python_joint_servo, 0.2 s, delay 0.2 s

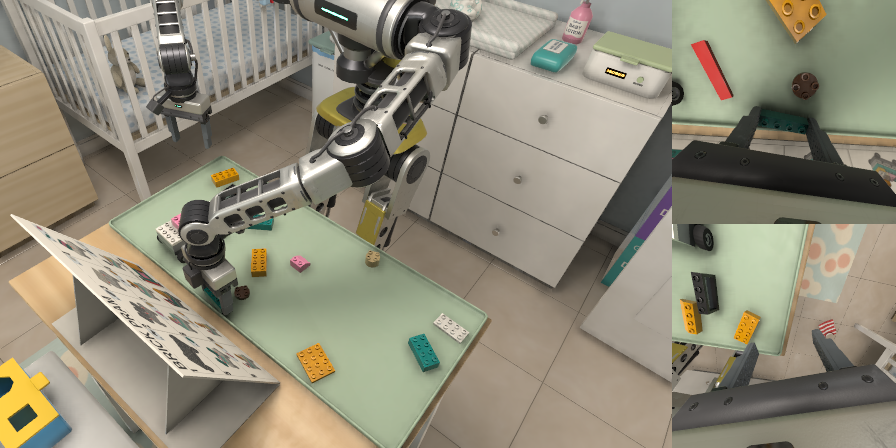R joints 81 63 -103 122 -105 75 -148, 350 -245 113, 0 0 -100, 50 -87 0, 76. L joints 74 14 -104 51 -91 67 -144, 551 129 25, 0 0 -100, 4 100 0, 63. Torso joints 458. Base. Camera 789 657 787, -52 -48 -71, -71 71 4
right.servo_j([1.411, 1.095, -1.795, 2.126, -1.837, 1.304, -2.586])
right.gripper.move(0.076)
left.servo_j([1.299, 0.248, -1.820, 0.882, -1.583, 1.162, -2.512])
left.gripper.move(0.063)
torso.move(0.458)
base.move(0.000, 0.000, 0.000)

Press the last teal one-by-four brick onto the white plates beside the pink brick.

left.servo_j([1.375, 0.283, -1.809, 1.005, -1.580, 1.224, -2.259])
left.gripper.move(0.053)
